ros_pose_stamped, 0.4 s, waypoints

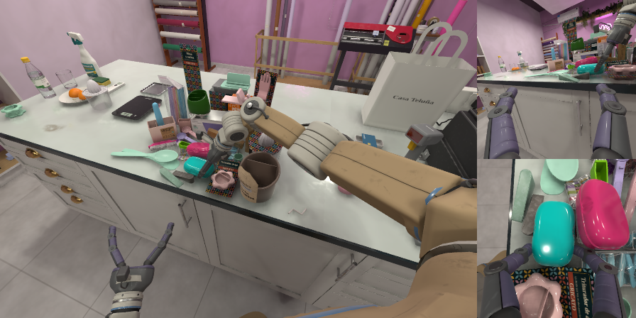R 603 -149 39, 36 33 -87, 67 -74 0, 61, tips 0 -45 146, 0 33 146. L 440 89 53, 95 -31 9, -30 -95 -10, 126, tips 0 75 146, 0 -74 147. Camera 91 -35 571, 65 -31 -69, -43 -90 0
right_pose: {position: {x: 0.6030, y: -0.1490, z: 0.0389}, orientation: {x: -0.904, y: -0.348, z: -0.233, w: 0.090}}
right_gripper: {position: 0.0613}
right_thumb: {thumb_x: 0.0000, thumb_y: -0.0450, thumb_z: 0.1457}
right_index: {index_x: 0.0000, index_y: 0.0330, index_z: 0.1461}
left_pose: {position: {x: 0.4404, y: 0.0888, z: 0.0527}, orientation: {x: 0.659, y: -0.142, z: 0.734, w: 0.080}}
left_gripper: {position: 0.1261}
left_thumb: {thumb_x: 0.0000, thumb_y: 0.0746, thumb_z: 0.1460}
left_index: {index_x: 0.0000, index_y: -0.0740, index_z: 0.1466}

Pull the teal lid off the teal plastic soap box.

right_pose: {position: {x: 0.5880, y: -0.1462, z: 0.0915}, orientation: {x: -0.902, y: -0.351, z: -0.232, w: 0.091}}
right_gripper: {position: 0.0464}
right_thumb: {thumb_x: 0.0000, thumb_y: -0.0144, thumb_z: 0.1398}
right_index: {index_x: 0.0000, index_y: -0.0081, index_z: 0.1301}
left_pose: {position: {x: 0.4402, y: 0.0886, z: 0.0528}, orientation: {x: 0.659, y: -0.142, z: 0.734, w: 0.080}}
